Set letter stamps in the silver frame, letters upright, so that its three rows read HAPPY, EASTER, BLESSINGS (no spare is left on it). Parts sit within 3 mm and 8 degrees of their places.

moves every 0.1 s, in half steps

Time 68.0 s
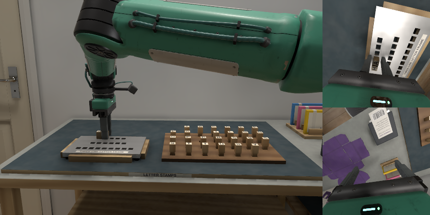C513 R656522444500600499405500531110e730479388 L455570455500600500494500400029e479490368

L503486497
L503468497
L521456493
L552454486
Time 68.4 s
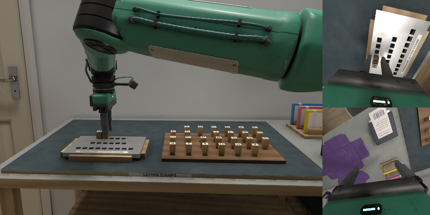C513 R656522444500600499405500531110e730479388 L457565455500600500494500400029e479486367

L580464480
L596480477
L601492476
L603496477e508470491
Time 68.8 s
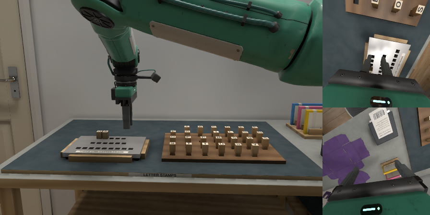C513 R657522444500600499405500531110e730479388 L476561451500600500494500400029e480476362

L601498476e508474496
L602498474
L603496477
L601496476
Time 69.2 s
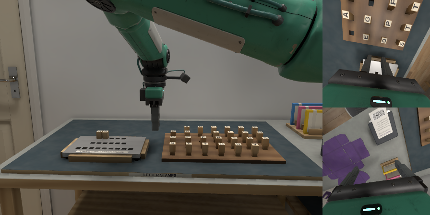C513 R656522444500600499405500531110e730479388 L498561446500600500494500400029e482471361

L598500476
L594502478
L576506482
L550510486
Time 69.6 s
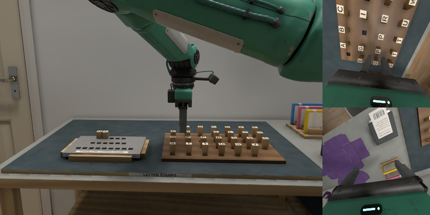C513 R656522444500600499405500531110e730479388 L517562442499600500494500400029e483471363

L526510493
L511504496
hold
hold
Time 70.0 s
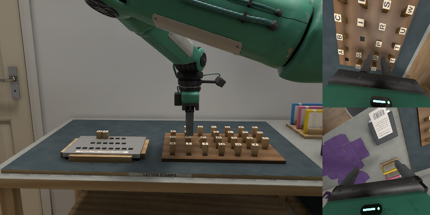C513 R656522444500600499405500531110e730479388 L521563442500600500494500400029e482473364

L500512497
L500528497
L500532497
L500526497
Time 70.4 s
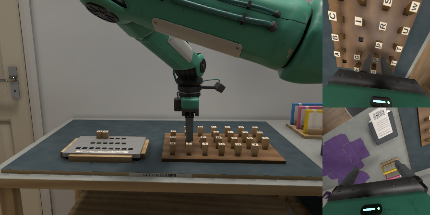C513 R656522444500600499405500531110e730479388 L521568441500600500494500400029e482475365

L501516498
L501506498
hold
hold
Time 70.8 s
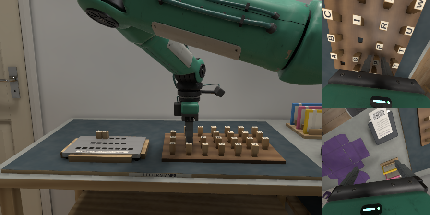C513 R656522444500600499405500531110e730479388 L521571442500600500494500400029e482477366

L501498496500500500471
hold
L501496498
L501496498
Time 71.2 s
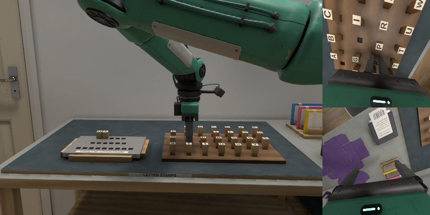C513 R656522444500600499405500531110e730479388 L521571442500600500494500400016e482477366

hold
hold
L500478497
L497454497
L480434502
